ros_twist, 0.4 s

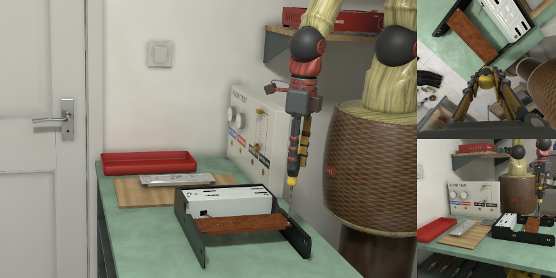R 429 224 229, 0 -1 -100, -65 -76 0, 31. Camera 976 1344 620, -27 -92 -27, -96 26 5

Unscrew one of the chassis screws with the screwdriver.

twist: {linear: {x: 0.000, y: 0.000, z: 0.000}, angular: {x: -0.02, y: 0.01, z: 2.08}}
gripper: {position: 0.022}
